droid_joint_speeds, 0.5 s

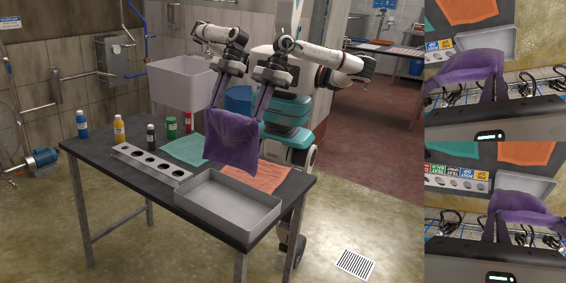R joints 124 16 -101 81 -86 84 -109, 581 -65 348, 49 -6 -87, 13 99 0, 6. L joints 115 28 -90 83 88 -84 49, 605 120 348, 49 -6 -87, 13 99 0, 5. Torso joints 391. Base. Camera 1604 547 791, -77 -46 -45, -53 85 3

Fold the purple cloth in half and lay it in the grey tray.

[-0.18, -0.34, -0.04, -0.45, -0.07, -0.09, -0.09, 0.95, -0.11, 0.10, -0.07, -0.18, -0.03, 0.15, -0.30, 0.96, 0.000, 0.000, 0.000, 0.000]
